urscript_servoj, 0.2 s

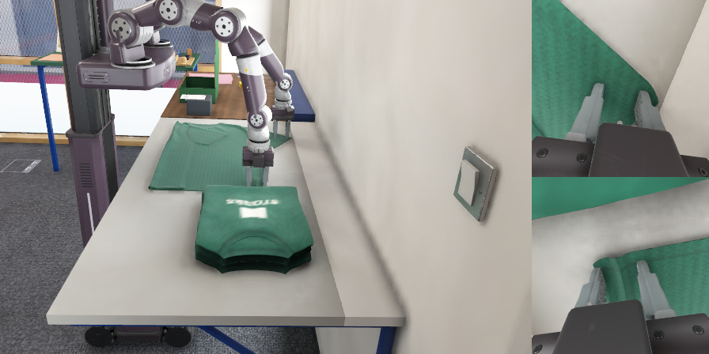R joints 17 68 22 77 0 14 73, 449 -308 17, 0 0 -100, -100 0 0, 40. L joints 0 82 17 43 0 38 90, 565 187 14, 0 0 -100, 100 0 0, 40. Torso joints 845. Base. Camera 390 -1601 632, 6 91 -41, 100 -5 5
servoj([0.2968, 1.1805, 0.3768, 1.3403, 0.0006, 0.2417, 1.2773]) # right
rq_move(146) # right
servoj([-0.0024, 1.4290, 0.3011, 0.7497, -0.0007, 0.6559, 1.5719]) # left
rq_move(147) # left
set_torso([0.845])
set_base([0.000, 0.000, 0.0000])

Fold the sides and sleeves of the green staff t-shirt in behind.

servoj([0.2949, 1.1838, 0.3756, 1.3368, -0.0013, 0.2435, 1.2812]) # right
servoj([-0.0019, 1.4400, 0.2970, 0.7419, -0.0008, 0.6580, 1.5717]) # left
